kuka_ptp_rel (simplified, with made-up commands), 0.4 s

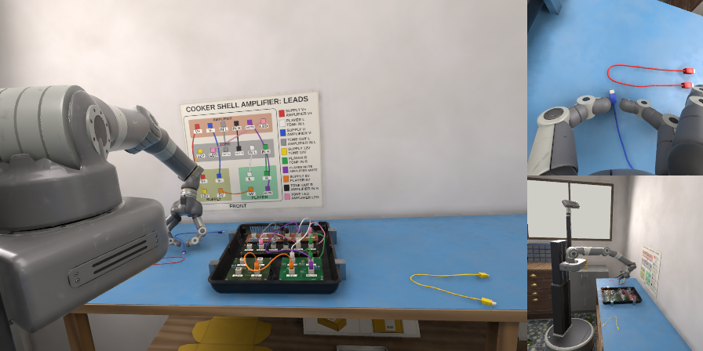R joints -40 85 -24 42 -115 -113 115, 541 319 24, -53 -22 -82, -52 85 11, 13, tips 0 -19 158, 30 123 158, 0 17 160, -30 122 159. Torso joints 892. Base. Camera -128 -424 437, 85 50 -19, 49 -87 -8

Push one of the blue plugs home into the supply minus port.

PTP_REL {A1 -0.38, A2 0.97, A3 -0.51, A4 0.53, A5 -0.32, A6 1.85, A7 -1.48}
GRIP(12.7)
